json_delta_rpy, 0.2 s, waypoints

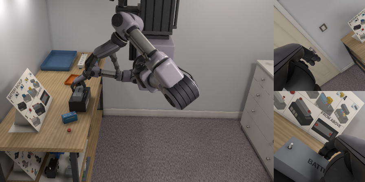R 488 -409 123, 0 1 -100, 100 -2 0, 52, tips 15 13 124, 24 80 125, 5 81 125, -11 40 59, -27 38 54. L 220 311 642, 0 0 -100, -100 0 0, 96, tips 15 12 123, 26 -105 124, 5 -106 125, -16 -106 122, -40 -102 103. Base. Camera 111 1267 1099, -2 -87 -50, -100 1 4

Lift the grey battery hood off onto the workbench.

{"right": {"position": {"x": 0.0, "y": 0.0, "z": 20.0}, "grip": 0.39, "thumb": {"thumb_x": 2.2, "thumb_y": 29.3, "thumb_z": -6.3}, "index": {"index_x": -0.9, "index_y": -15.2, "index_z": -2.0}, "middle": {"middle_x": 0.0, "middle_y": -15.3, "middle_z": -3.9}, "ring": {"ring_x": 0.0, "ring_y": 1.0, "ring_z": -2.3}, "little": {"little_x": 0.0, "little_y": 1.0, "little_z": -1.6}}, "base": {"forward": 0.0, "left": 0.1, "turn_left": 0.0}}
